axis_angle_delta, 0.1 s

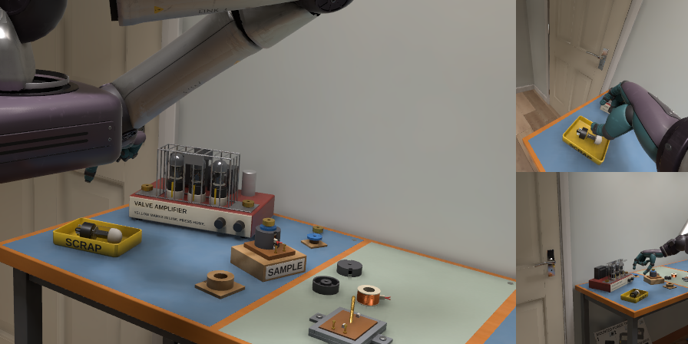R 352 225 150, 9 52 -85, 81 46 37, 26, tips 15 18 125, 15 76 126, 6 43 74, -10 40 66, -22 39 59. Camera -397 -735 473, 75 61 -26, 64 -76 7

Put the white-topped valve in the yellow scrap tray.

done
